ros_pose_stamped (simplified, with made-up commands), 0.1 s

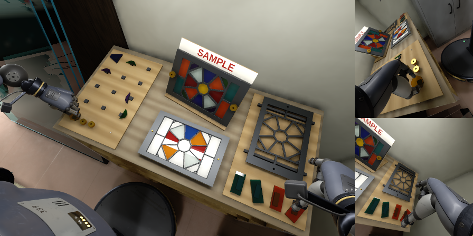R 460 -402 249, 0 0 -100, 100 0 0, 72, tips 15 -12 123, 15 106 124, 6 44 74, -10 40 66, -21 39 60. L 315 354 34, 0 0 -100, -30 95 0, 13, tips 15 -29 124, 15 -69 125, 7 -44 69, -10 -40 61, -21 -40 55. Base. Camera 270 -194 708, 34 25 -91, 54 -84 -3
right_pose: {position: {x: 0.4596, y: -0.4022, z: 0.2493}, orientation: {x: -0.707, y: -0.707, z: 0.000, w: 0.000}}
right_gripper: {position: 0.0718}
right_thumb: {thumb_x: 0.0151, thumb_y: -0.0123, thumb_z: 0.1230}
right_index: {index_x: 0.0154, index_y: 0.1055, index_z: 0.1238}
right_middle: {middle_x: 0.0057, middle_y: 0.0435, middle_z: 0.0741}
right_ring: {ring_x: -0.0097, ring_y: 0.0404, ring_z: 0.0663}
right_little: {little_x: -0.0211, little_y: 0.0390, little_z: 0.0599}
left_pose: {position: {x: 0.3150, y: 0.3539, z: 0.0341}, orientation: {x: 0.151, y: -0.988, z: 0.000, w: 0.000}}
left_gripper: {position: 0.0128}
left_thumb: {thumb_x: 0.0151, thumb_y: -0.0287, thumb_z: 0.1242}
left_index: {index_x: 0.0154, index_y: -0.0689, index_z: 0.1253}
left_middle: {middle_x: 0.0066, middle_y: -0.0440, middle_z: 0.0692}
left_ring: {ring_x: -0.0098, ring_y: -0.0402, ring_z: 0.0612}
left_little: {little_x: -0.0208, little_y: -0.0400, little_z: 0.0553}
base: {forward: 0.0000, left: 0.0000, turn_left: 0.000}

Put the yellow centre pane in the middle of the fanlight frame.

right_pose: {position: {x: 0.4598, y: -0.4022, z: 0.2493}, orientation: {x: -0.707, y: -0.707, z: 0.000, w: 0.000}}
right_gripper: {position: 0.0717}
right_thumb: {thumb_x: 0.0149, thumb_y: -0.0120, thumb_z: 0.1231}
right_index: {index_x: 0.0157, index_y: 0.1056, index_z: 0.1242}
right_middle: {middle_x: 0.0057, middle_y: 0.0435, middle_z: 0.0740}
right_ring: {ring_x: -0.0098, ring_y: 0.0406, ring_z: 0.0662}
right_little: {little_x: -0.0206, little_y: 0.0389, little_z: 0.0600}
left_pose: {position: {x: 0.3151, y: 0.3539, z: 0.0355}, orientation: {x: 0.151, y: -0.988, z: 0.000, w: 0.000}}
left_gripper: {position: 0.0000}
left_thumb: {thumb_x: 0.0161, thumb_y: -0.0402, thumb_z: 0.1209}
left_index: {index_x: 0.0164, index_y: -0.0588, index_z: 0.1226}
left_middle: {middle_x: 0.0066, middle_y: -0.0440, middle_z: 0.0673}
left_ring: {ring_x: -0.0098, ring_y: -0.0402, ring_z: 0.0595}
left_little: {little_x: -0.0205, little_y: -0.0399, little_z: 0.0545}
